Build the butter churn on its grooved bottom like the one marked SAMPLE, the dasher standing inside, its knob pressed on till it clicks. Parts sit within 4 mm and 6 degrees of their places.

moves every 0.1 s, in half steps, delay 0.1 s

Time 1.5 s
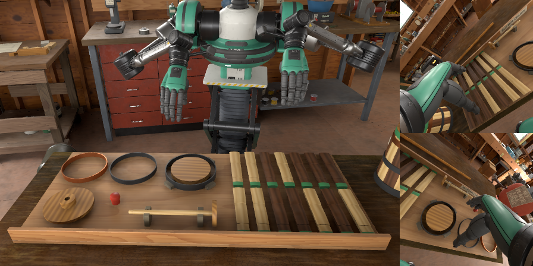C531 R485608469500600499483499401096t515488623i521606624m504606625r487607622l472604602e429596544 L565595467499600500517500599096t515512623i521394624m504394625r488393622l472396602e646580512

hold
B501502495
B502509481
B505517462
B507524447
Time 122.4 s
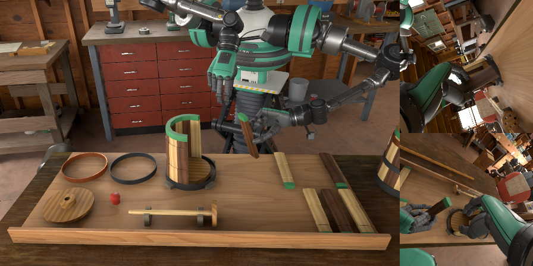C531 R523595462503600507454507412032t515524624i523570625m506570625r490540567l479539560e468531532 L541630457423539449555501417029t515475624i524431625m506431624r490457556l478458551e661579495

R520506440528560473500
R515520448535550465500
R510526460532540466500
R509522477521526477500
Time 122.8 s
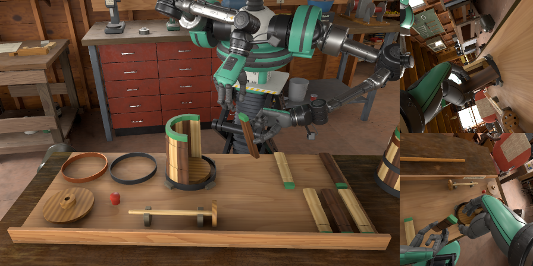C531 R528596451527594520427533441032t515524624i523570625m506570625r490540567l479539560e479540522 L542630457423539449555501417029t515475624i524431625m506431624r490457556l478458551e661579495

R505516491509512489500
R503508499502504497500
R502504501
hold
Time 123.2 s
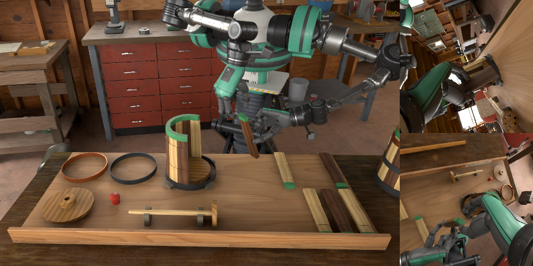C531 R529599449536590524425543450032t515524624i523570625m506570625r490540567l479539560e481543520 L542630457423539449555501417029t515475624i524431625m506431624r490457556l478458551e661579495

hold
hold
hold
R505508503499500502500t500502500i500499500r500500499e498512496
R510516506500498504500t500509498i500495499m500497499r500500498l500500499e501518494
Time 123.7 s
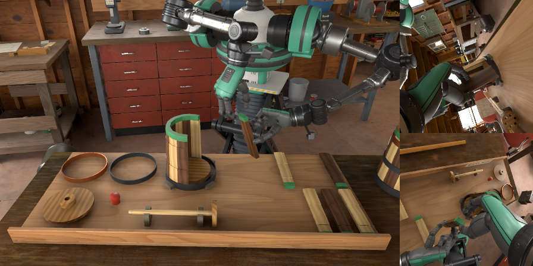C531 R530599449536590524425543450032t515524624i523570625m506570625r490540567l479539560e481544520 L541630457423539449555501417029t515475624i524431625m506431624r490457556l478458551e661579495

R514526508499498506500t500502500i500498500m501500500r500500499l499500500e502524492
R514530508t500508498i500495499m500496499r500500499l500500499e497530493
R512526507t500497501i500501500m500500501r500500501l500500501e497528493
R506520506t500502500i500498500m500499500r500501500l501500500e496524495
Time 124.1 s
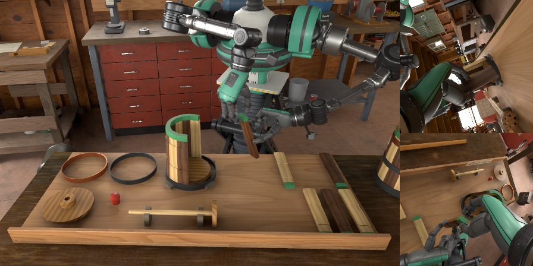C531 R532604450533591523424540449024t515529623i523567625m506568624r490540565l479539559e481548519 L542630457423539449555501417029t515475624i524431625m506431624r490457556l478458551e661579495

R502508504t500495502i500502501m500501501r500500501l500500501
R501506503t500497501
hold
hold
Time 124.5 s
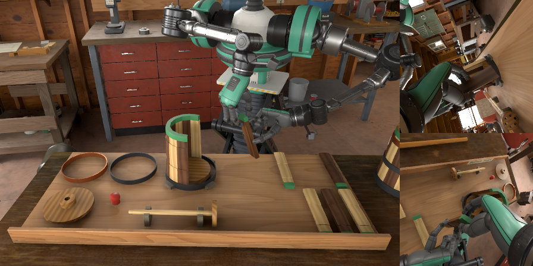C531 R533607451533591523424540449026t515527625i523567626m506568625r490540566l479539560e480551518 L541630457423539449555501417029t515475624i524431625m506431624r490457556l478458551e661579495

Rt501509500i498496500m498495500
Rm498495501
Rt501510500i499496500m498495501
Ri500496500m499495501
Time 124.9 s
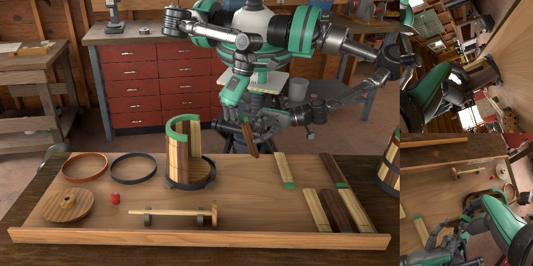C531 R533607451533591523424540449014t516535625i522564626m504563626r490540566l479539560e480551518 L541630457423539449555501417029t515475624i524431625m506431624r490457556l478458551e661579495

Ri500496500m500494500
Rt500505499i499496500m500494499
Rt500509498i499496500m500492498
Rt499509497i499496500
Ri500496500
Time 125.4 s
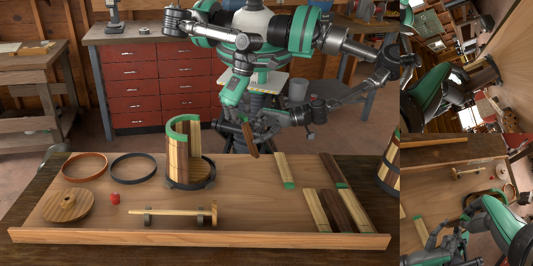C531 R533607451533591523424540449011t515535625i521560627m503560627r490540566l479539560e480551518 L541630457423539449555501417029t515475624i524431625m506431624r490457556l478458551e661579495

Rt498510497i500494499
Rt498512496
hold
Lt502484496i499508498m499507498
Lt501495499i500503499m500503499
Lt500501500i500499500m500499500
Lt500501500i500499500m500499500
Rt498505499 Lt500501500i500498500m500498500
Rt498508498 Lt500502500i500498500m500498500
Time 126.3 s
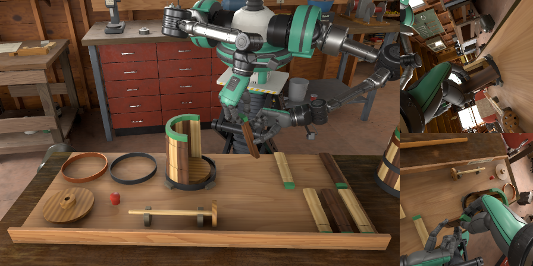C531 R533607451533592523424540449010t515535625i521560627m503560628r490540566l479539560e480551518 L542630457423539449555501417033t515477624i524430625m506429625r490457556l478458551e661579495

Rt498511497 Lt500503500i500497500m500497500
Rt499516495 Lm500498500r500501502l500501501
R497498501499500502500t499518494 L503500502t500502500r500502506l501502505
R488500504494498510500t499519494 L515494509505496496500r500501505l500501504
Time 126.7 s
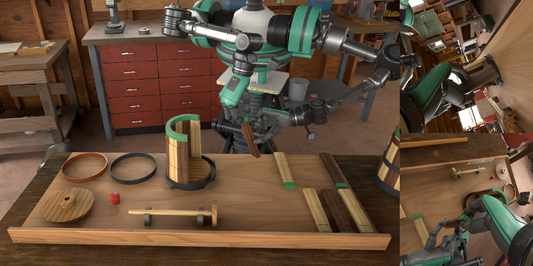C531 R533607451533591523424540449010t514534625i521559627m503559628r490540566l479539560e480551518 L541630457423539449555501417038t515479624i524427625m506427625r490457556l478459551e661579495

R474502512486496520500 L529490517511492493500r500501503l500501503
R457504528476492532500 L547488523522482487500m500499500r500500502l500500502
R447506543471490541500 L558492528531476484500r500500502
R441510556476498544500 L554506523538470479500r500500502l501500502
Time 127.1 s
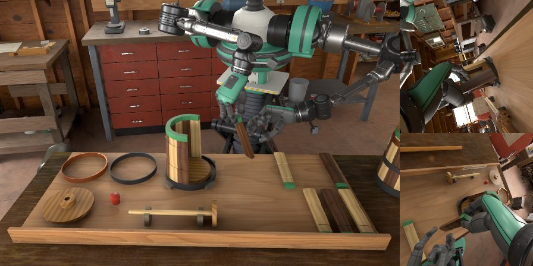C531 R526608454516598513421520442010t513537625i521561627m503562628r490540566l479539560e474546522 L549628460431549448563506422039t515480624i524426625m506426625r490459562l478460556e665566500

R442512561485506540500 L544522512543466475500r500500502e509460517
R459514557495506532500 L536532503546464474500r500500502l500500502
R483514548502500524500 L532534498546464474500r500500502l500500502
R506512541505490519500 L532536501547464472500
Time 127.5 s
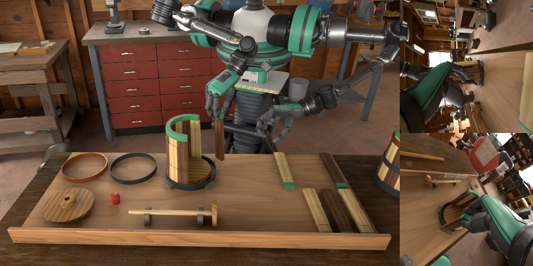C531 R515611465491600502419494442009t513537625i521561627m503562628r490540566l479539560e471542525 L559634463453574453580514442040t515480624i524426625m506425625r490459565l478461558e666560501

R520510533506482513500e515486498 L533536499547462472500r500501501
R521506524505482508500e515488498 L533536499546462474500
R514504515504488505500 L532536498546462474500
R508502507502494504500 L530536497546462474500
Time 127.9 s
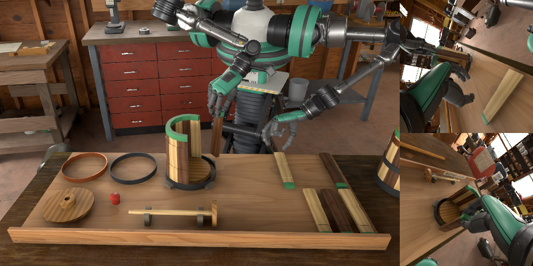C531 R518612471482598504426489434009t513537625i521561627m503562628r490540566l479539560e473540524 L566642464478593471594512469040t515480624i524426625m506425625r490460566l478461559e665560499

R502500504502496501500 L530540497545464476500
L524544498536472479500
L517546499525480485500
L509536501514488492500
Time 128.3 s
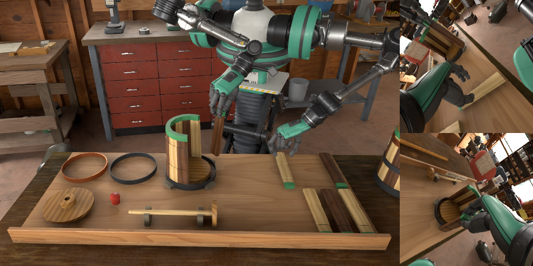C531 R518613472481598504428489432009t513537625i521561627m503562628r490540566l479539560e473539524 L572650464496600494600503492040t515480624i524426625m506425625r490460566l478461559e665568499

R500500500 L504524500
L500514500
L500508500
hold
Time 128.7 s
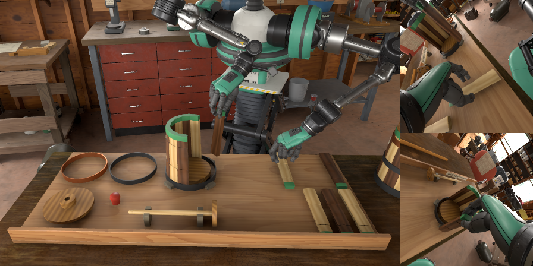C531 R518613472481598504428489432009t513537625i521561627m503562628r490540566l479539560e473540524 L573656464500600501600500497040t515480624i524426625m506425625r490460566l478461559e664576499

L500500500
hold
hold
R488498488496504507500 L500508500
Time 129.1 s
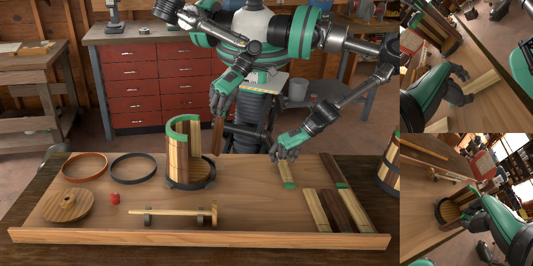C531 R518613472481598504428489432009t513537625i521561627m503562628r490540566l479539560e473540524 L573656464500600500600500497040t515480624i524426625m506425625r490460566l478461559e664576499

R478498478493506515500 L497516501
R480500479495506513500 L497524501
R488502486495504509500 L497526501
R493504496498500503500 L500522500498500499500
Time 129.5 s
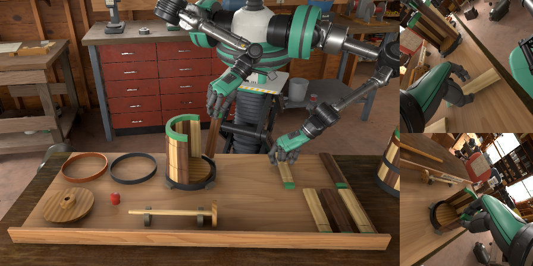C531 R514613468474597502426482435009t513537625i521561627m503562628r490540566l479539560e476540523 L573660464500600500600500497040t515480624i524426625m506425625r490460566l478461559e663581500

R496506502499496502500 L500514500
R499506506500494500500 L500506500
R499508506
R500508507500496500500
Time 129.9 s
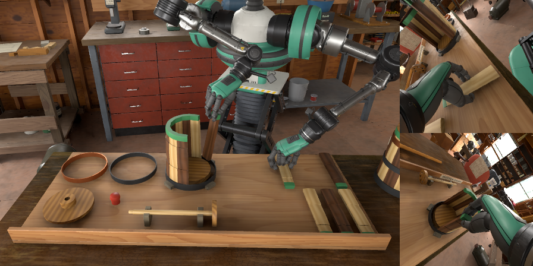C531 R514614468473596501428480433009t513537625i521561627m503562628r490540566l479539560e475540523 L573663464500600500600500497040t515480624i524426625m506425625r490460566l478461559e663582500

R498508508498494499500
R481506508499492490500
R463504508501492479500
R449506504499492474500
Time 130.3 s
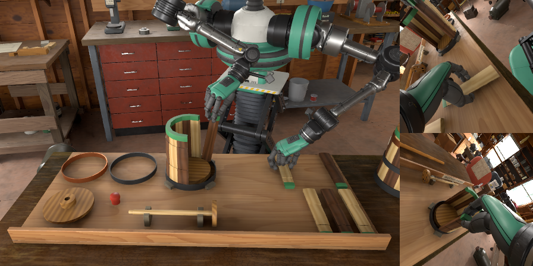C531 R512616470477597499430483430009t513537625i521561627m503562628r490540566l479539560e468540527 L573663464500600500600500497040t515480624i524426625m506425625r490460566l478461559e663582500

R450508502499492474500e424502553
R464512502500494481500
R483512501
R496510500499500497500
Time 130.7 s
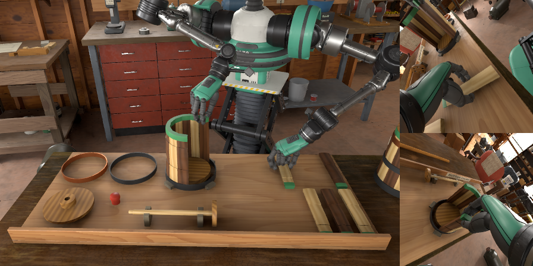C531 R504618470492600498432493427009t513537625i521561627m503562628r490540566l479539560e458541534 L573663464500600500600500497040t515480624i524426625m506425625r490460566l478461559e663582500

hold
L500500500
hold
Rt498501500i500495499m501493498 Lt500498500i500502500m500502500
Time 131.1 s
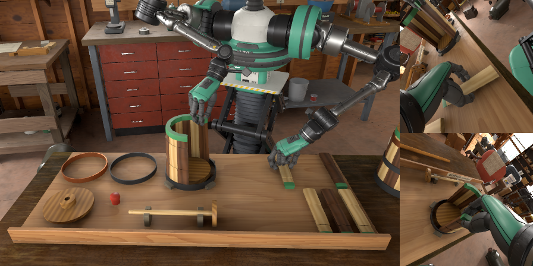C531 R503618470493600498432494427009t513538625i521561627m503562628r490540566l479539560e457542535 L573663464500600500600500497040t515480624i524426625m506425625r490460566l478461559e663582500

Rt499500500i500498500m500498500 Lt500496500i500504500m500504500
Rt500501500i500501500m500501500 Lt500496500i500504500
Rt501501499i500503500m499503500 Lt500496500i500504500m500504500
Rt501500500i499503500m500503500 Lt500501500i499500500m500504500
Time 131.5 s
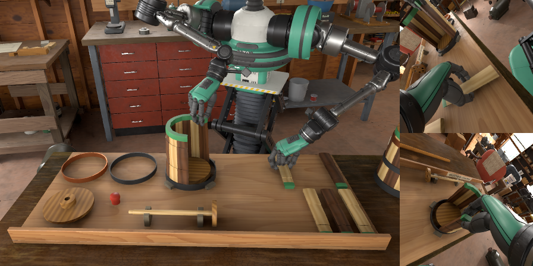C531 R503619470493600498432494427012t512535625i522561628m503562629r490540566l479539560e457542535 L573663464500600500600500497034t515478624i524429625m506429625r490460566l478461559e663582500

Rt501498500i499503500m500503500 Lm500504500
Rt501495499i499505499m500504499 Lt501495500i499502500m500501500
Rt501490500i501507499m501507498 Lt501484497i499507499m500503499r500500498l501500498
Rt501490500i502507499m503506498 Lt502476494i499511498m500507497r500500497
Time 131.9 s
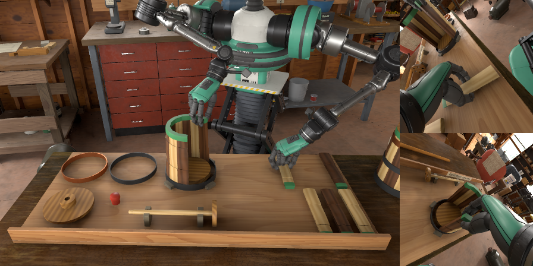C531 R503619470493600498432494427020t513532625i520567627m503567628r490540566l479539560e457542534 L573663464500600500600500497032t515477624i523430625m506431625r490460566l478461559e663582500

Rt501493500i502503499m503503498 Li499511497m500510496r500500497l501500497
Ri502500499m502500499 Lt502478494i499513497m499512496r500500497
Rm501499499 Lr500500497l500500498
Lr500500497l500500498
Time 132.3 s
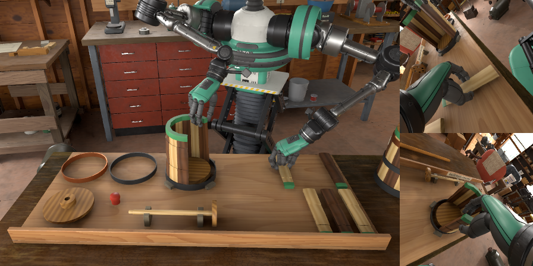C531 R503619470493600498432494427032t514524625i523570626m506571626r490540566l479539560e457542534 L573663464500600500600500497029t515475624i523431625m506431625r490460562l479460556e663582500

Lr500500497l500500498
hold
Lt502477493m500510496r500499497l500499498
R500496500 L500496500
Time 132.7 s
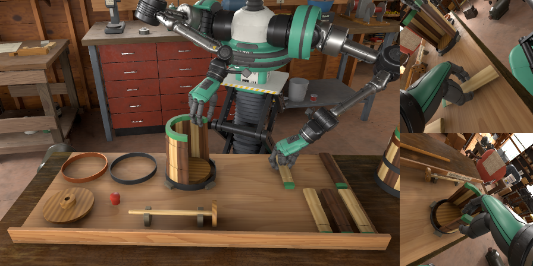C531 R503619470493600498432494427032t514524625i524570626m506570625r490540566l479539560e457542534 L573663464500600500600500497029t515475624i523432625m506432625r490460558l479460553e663582500

R500482500 L500484500
R500468500 L499466502499502502500r499499499l500499498
R499460502t501500500 L493446503491510507500
R502460501500498500500 L485432505486520512500
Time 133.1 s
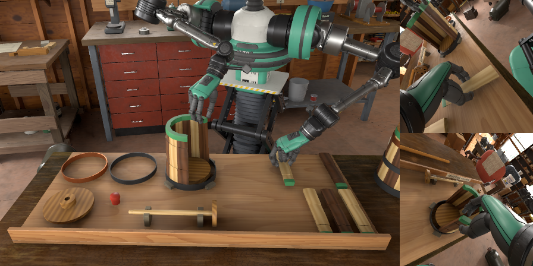C531 R503614470493600498432494427032t515524625i524570626m506570625r490540566l479539560e456540536 L572656464498600498600502494029t515475624i524431625m506431625r490459557l478459551e664576499

R504470500501486498500 L477430507476532521500r500498499
R509480496501472498500 L472434509468540525500
R516484496501450498500e476496528 L467442508464544530500
R522478494502434497500e470492538 L465446507463546531500
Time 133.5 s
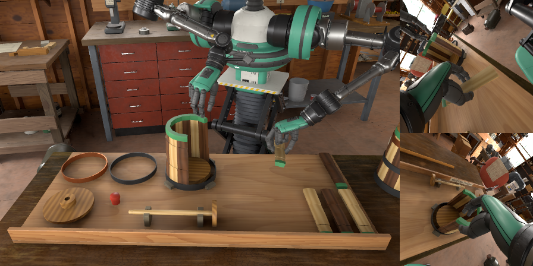C531 R505609470494600498447495415032t515524625i524570626m506570625r490540566l479539560e453539540 L566643465479596480594513467029t515475624i524431625m506431625r490457556l478459551e664563498

R526474495502422497500 L465458507463548531500
R527472493502420497500 L464468506463548531500
R528476491502418497500 L464478506463548531500
R527474490502418497500 L465482504463548531500
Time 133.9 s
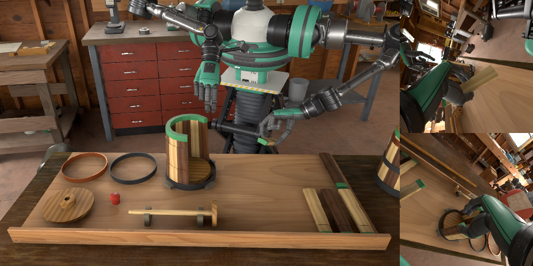C531 R511604468497600498500498400032t515524625i524570626m506570625r490540566l479539560e447540547 L558635466451581468573519435029t515475624i524431625m506431625r490457556l478459551e665566499

R527474490501418494500e482522515 L466484503463548531500
R526476492500418493500e486524508 L464482502461548530500
R526482492496420488500 L466484503461548530500
R523488493492422481500 L467486501465544528500
